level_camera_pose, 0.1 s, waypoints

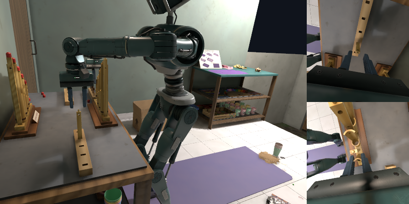R -287 279 1067, 14 94 -31, -91 0 -41, 20. L -262 274 693, 0 100 0, -91 0 -41, 34. Base. Camera 456, 3 33 94, 100 -8 0
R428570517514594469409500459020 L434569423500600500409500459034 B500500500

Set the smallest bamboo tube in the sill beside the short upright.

R428571517514594469409500459000 L434568423500600500409500459034
